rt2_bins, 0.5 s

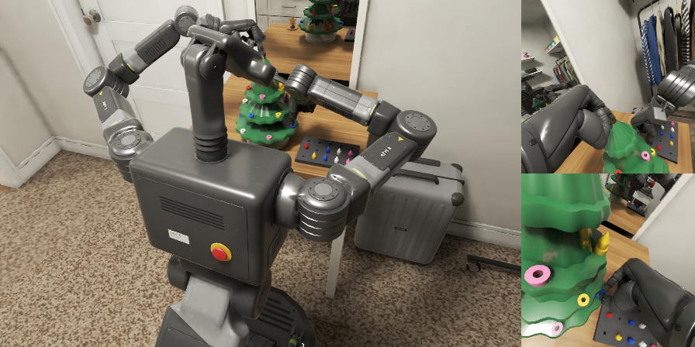R 510 -1 912, -4 21 -98, 100 -2 -5, 1, tips 16 34 124, 16 55 126, 7 45 63, -10 43 56, -22 42 51. L 510 102 1118, 9 -58 -81, -68 56 -47, 0, tips 21 -44 80, 17 -50 125, 6 -44 74, -10 -40 66, -22 -39 60. Base. Camera -377 -325 1596, 63 33 -70, 40 -91 -7

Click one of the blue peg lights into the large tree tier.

0 127 129 115 128 128 128 255 128 128 128 128 128 128 128 128 128 128 128 128 128 128 128 128 128 126 128 128 128 255 128 128 128 128 128 128 128 128 128 128 128 128 128 128 128 128 128 128
